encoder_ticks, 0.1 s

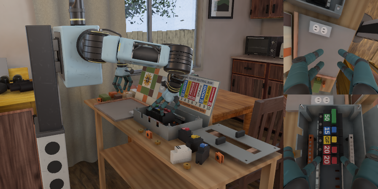R joints 81 30 -105 91 -80 49 -134, 458 -11 81, -5 45 -89, 99 12 1, 112, tips 19 -92 115, 19 92 115, -19 33 130, -19 -33 130. L joints 77 79 -91 138 -102 82 -98, 323 254 147, 0 0 -100, -93 -37 0, 35, tips 19 25 131, 19 -26 131, -19 -25 131, -19 25 131. Torso joints 747. Base. Camera -147 -1078 497, 39 88 -26, 91 -41 -2
2966,2394,849,3079,1143,2605,520,112,19,-92,115,19,92,115,-19,33,130,-19,-33,130,2921,2944,1012,3615,884,2986,929,35,19,25,131,19,-26,131,-19,-25,131,-19,25,131,747,0,0,2048

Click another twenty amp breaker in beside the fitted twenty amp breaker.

2951,2389,849,3065,1147,2598,505,112,19,-92,115,19,92,115,-19,32,132,-19,-32,132,2923,2941,1014,3611,889,2989,926,35,19,26,131,19,-26,131,-19,-26,132,-19,26,131,746,0,0,2048
